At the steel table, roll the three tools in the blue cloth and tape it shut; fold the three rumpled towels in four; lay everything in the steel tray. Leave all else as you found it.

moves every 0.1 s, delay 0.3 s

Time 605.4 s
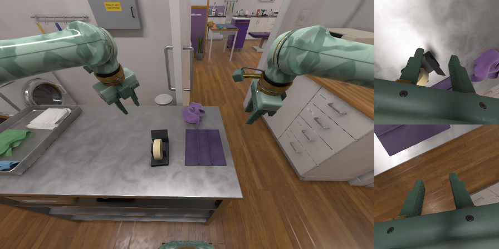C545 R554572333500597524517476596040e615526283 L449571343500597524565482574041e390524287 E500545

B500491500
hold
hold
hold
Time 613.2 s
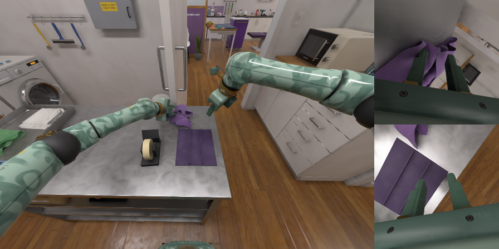C545 R528586356478594527571496570034e599536298 L482612392547557567510421560030e416569296 E500545

L500498499
L500496499
L499492498
L499488498500499501500
L502489498499497504500
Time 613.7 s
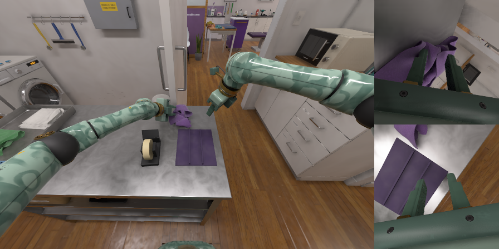C545 R528586356478594527571496570034e599536298 L482612392547557567510421560030e415569296 E500545

L505492499499494506500
L507495501498492509500
L507498501498490511497
L508498501498490511500
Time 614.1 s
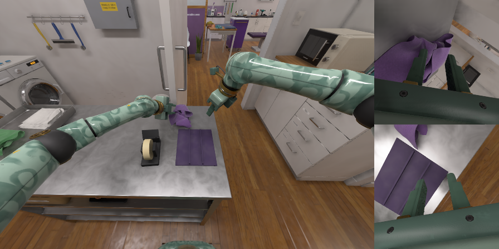C545 R528586356478594527571496570034e599536298 L482608391544559568511421561030e415568297 E500545

L507498501499490510500
L506500501499493507500
L506502501499496504500
L504502501
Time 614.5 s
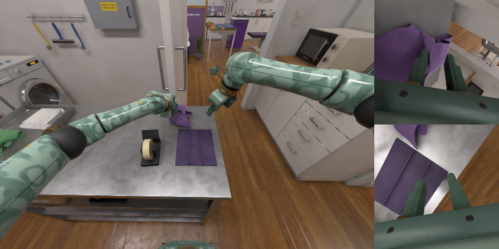C545 R528586356478594527571496570034e599536298 L485607392526566571514425565027e422566300 E500545

L502501501
hold
L500500500
hold
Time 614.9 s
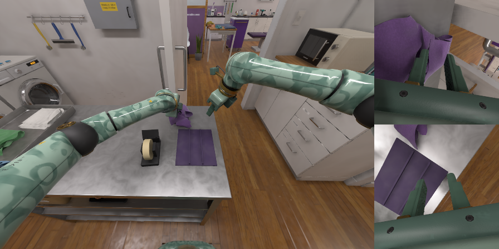C545 R528586356478594527571496570034e599536298 L487608393516568571514427567027e429565301 E500545

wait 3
L500500499
L500501499
L500503500
L500505500
L499506500
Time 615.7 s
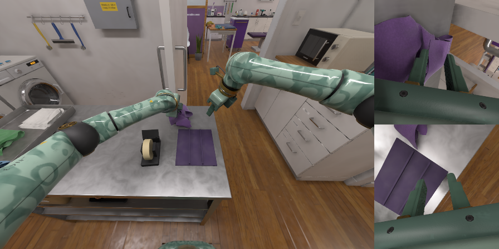C545 R528586356478594527571496570034e599536298 L487608393516568571514427567027e429566301 E500545

L499505501
L500505501
L500504501
L500503500
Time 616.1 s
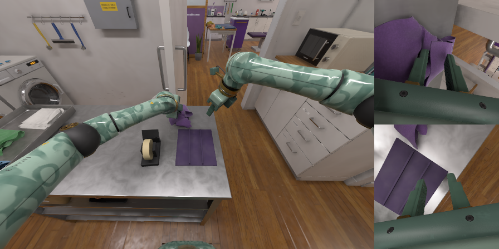C545 R528586356478594527571496570034e599536298 L487610393516568571514427567027e430566301 E500545

L500502500
hold
hold
L500500500500500501497
